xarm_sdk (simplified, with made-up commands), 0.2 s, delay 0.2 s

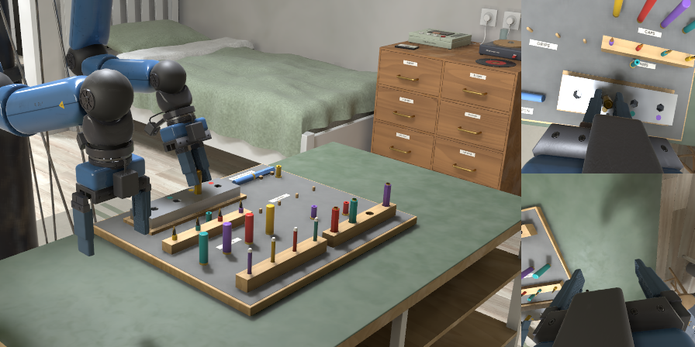R 611 -187 976, 0 0 -100, 0 -100 0, 94. L 392 192 905, 42 0 -91, 0 -100 0, 24. Base. Camera 1453 -784 1474, -63 69 -36, 73 68 3
right.set_servo_cartesian([610.8, -186.6, 975.7, -179.9, 0.0, 0.0])
right.set_gripper_position(850)
left.set_servo_cartesian([392.2, 191.6, 905.0, 179.8, -25.1, 0.1])
left.set_gripper_position(220)
base.move(0.0, 0.0, 0.0)

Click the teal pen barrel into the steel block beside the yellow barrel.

right.set_servo_cartesian([610.9, -186.6, 975.5, -179.9, 0.0, 0.0])
left.set_servo_cartesian([397.0, 191.9, 906.1, 179.8, -25.0, 0.1])
left.set_gripper_position(293)
